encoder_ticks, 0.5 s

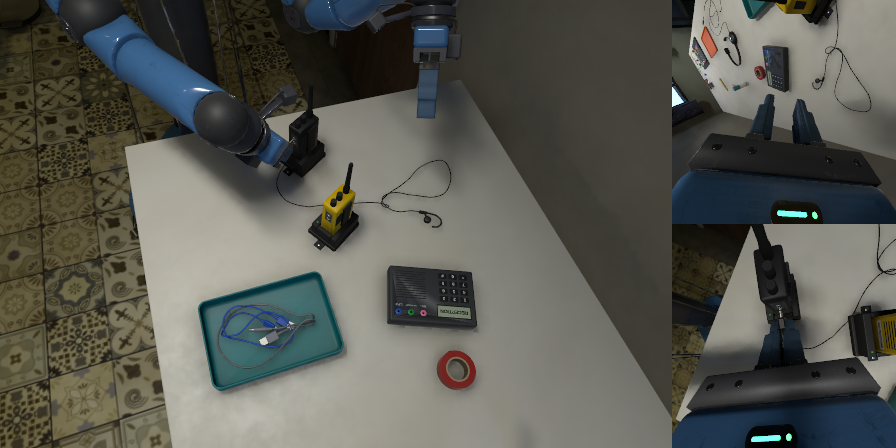R joints -37 37 62 33 -101 92, 459 214 92, -35 41 -84, 76 66 0, 8. L joints 41 16 122 31 -103 41, 514 448 236, 68 -7 -73, -66 39 -64, 28. Torso joints 715. Camera 978 164 775, -45 16 -88, 18 98 8
1631,2474,2757,2424,904,3091,8,2520,2228,3434,2401,873,2509,28,715

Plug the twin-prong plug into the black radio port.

1606,2472,2791,2342,884,3112,0,2520,2228,3434,2401,874,2509,29,715
